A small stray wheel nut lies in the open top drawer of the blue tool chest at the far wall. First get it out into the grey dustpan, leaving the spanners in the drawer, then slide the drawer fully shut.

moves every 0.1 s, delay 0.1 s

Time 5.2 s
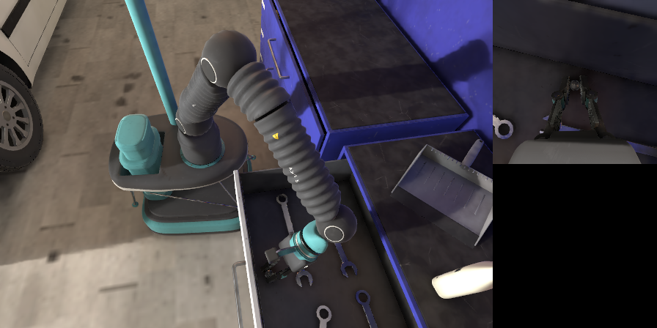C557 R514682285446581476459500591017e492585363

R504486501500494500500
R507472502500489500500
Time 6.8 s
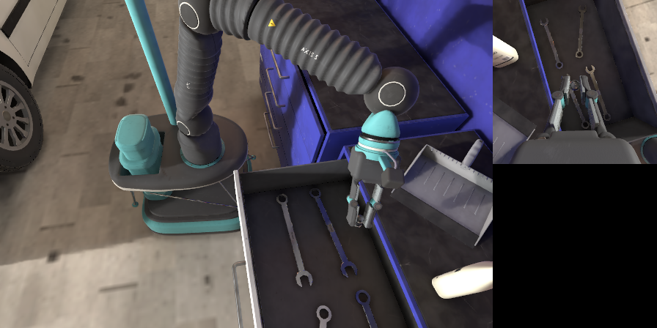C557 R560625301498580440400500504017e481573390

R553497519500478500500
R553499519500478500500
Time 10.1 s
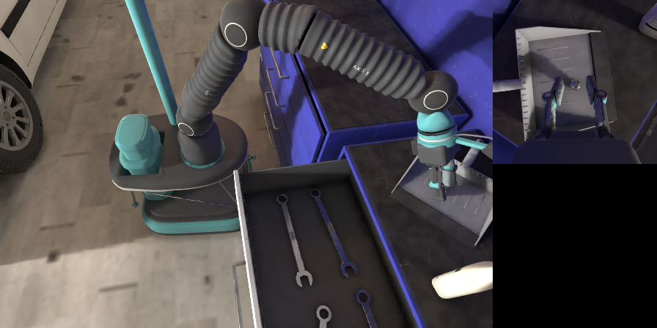C557 R610637322541580457427500432040e498579388

R471464495499496499500
R458476489499496499460
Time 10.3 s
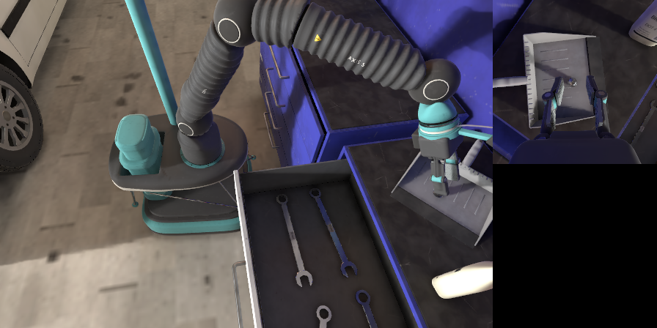C557 R606629322542580457429500430040e492576389

R449489484500496499500
R448501482500496500500
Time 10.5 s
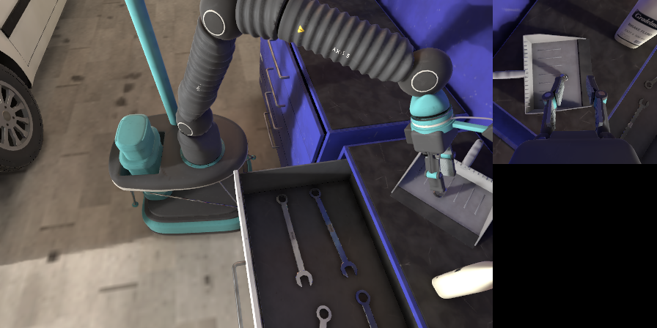C557 R596624319544579458431500428040e484573391

R446507480500496500500
R447508481499497500500
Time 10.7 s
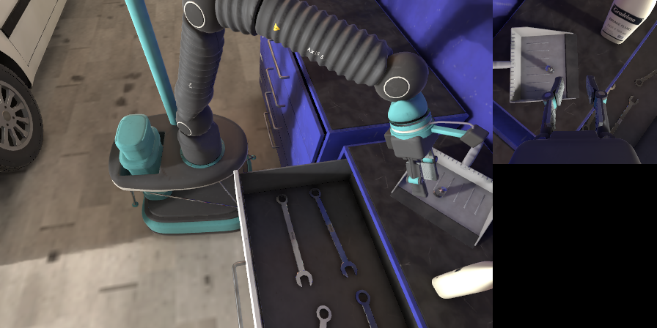C557 R585625315546579459433501426036e476571393

R446507481499497500500
R447507481500496500500
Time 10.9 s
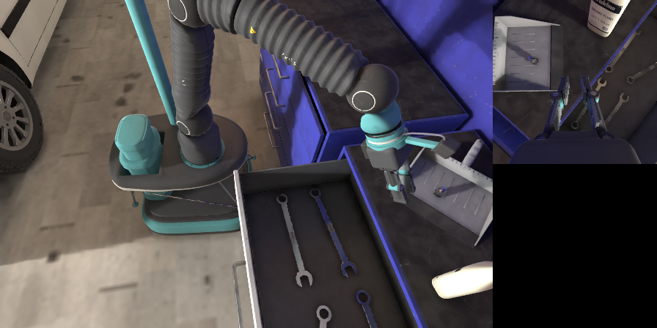C557 R574627311548578460435500424001e470570395

R447507480500496500500
R447508481499496500500
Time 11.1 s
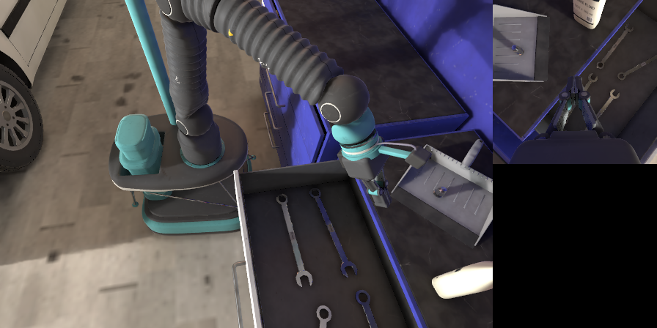C557 R562628307549578461437501422000e465569397

R446508481499496500500
R446507481499496500500
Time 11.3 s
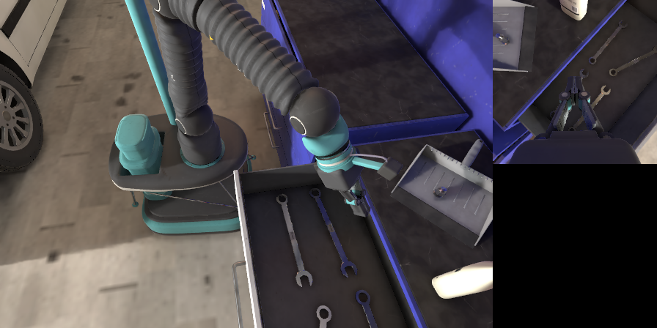C557 R551630303551578462440501420000e461568400

R447507480499497500500
R447508480500497500500
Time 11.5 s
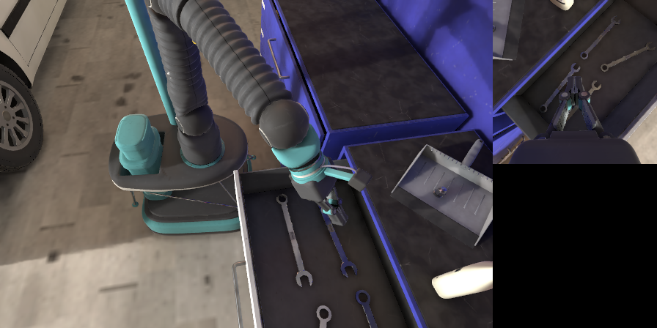C557 R540631299552577463442501418000e459568401

R447508481500496500500
R447507481499496500500
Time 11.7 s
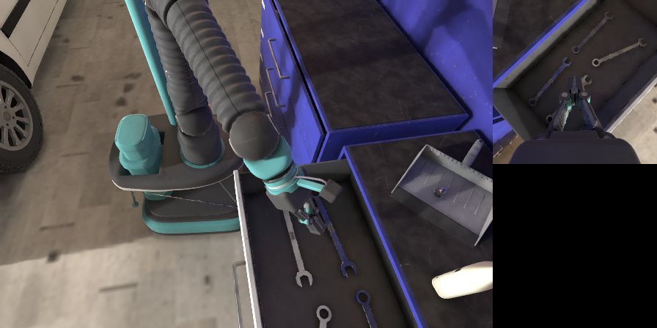C557 R528633295554577465444501417000e458568401

R447507481499496500500
R447508480499496500500
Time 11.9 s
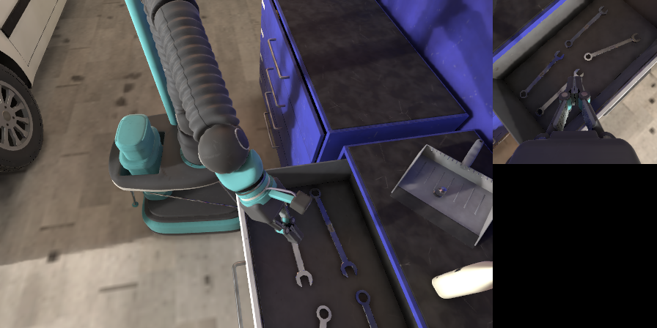C557 R517635291555576466447501415000e457568401

R447508480499496500500
R447509480500496500500
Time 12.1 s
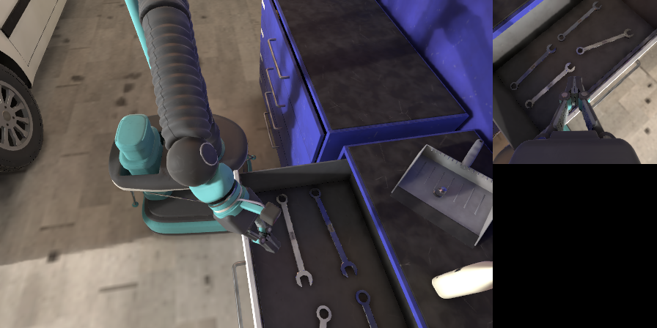C557 R506636287557576467449500414000e457568398

R450514481500496500500
R457521483500497500500
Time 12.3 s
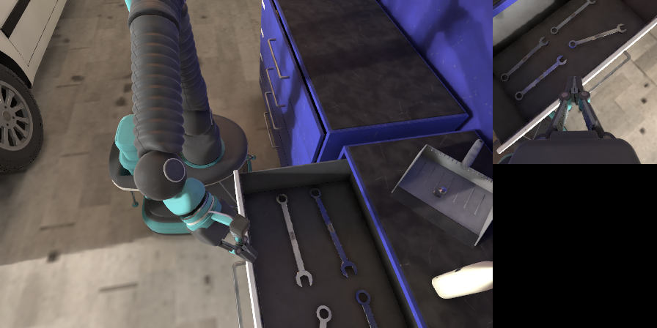C557 R495638283558575469452501412000e456569393

R475532488499497500500
R493540494499497500500
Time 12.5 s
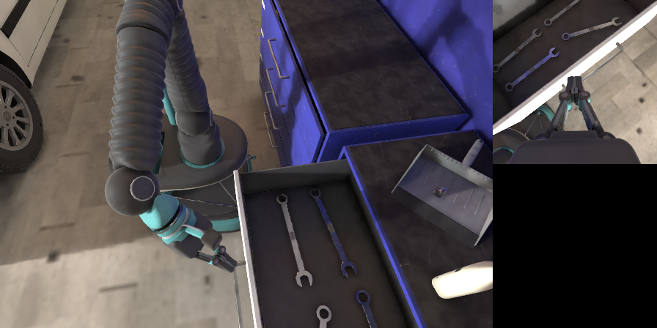C557 R486643280559575470454501411000e455570388

R507540499500497500500
R512534501500498500500
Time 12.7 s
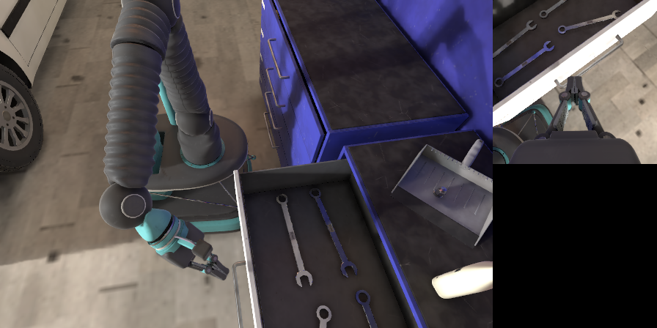C557 R486652279560574471456500410000e455571384

R511524502499498500500
R507516502
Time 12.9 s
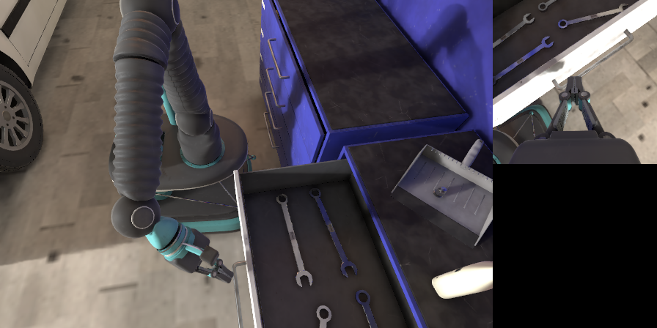C557 R489659279561574472458500409000e455571381

hold
R501502501
